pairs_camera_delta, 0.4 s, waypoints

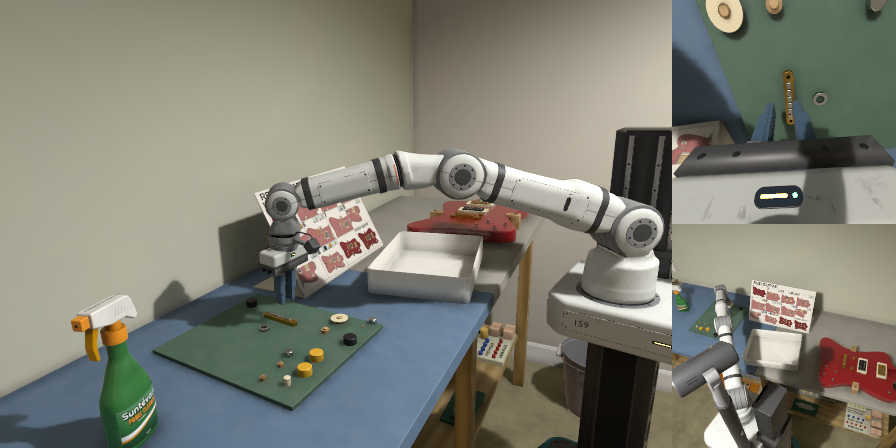R -115 164 1044, -1 95 31, -58 25 -77, 22. Base. Camera 501, -5 -96 -26

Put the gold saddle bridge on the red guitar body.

position x=-7 y=+12 z=-5 rotation rx=+0.0 ry=-0.2 rz=+0.4 | base forward=+0 left=+0 turn_left=+0.0
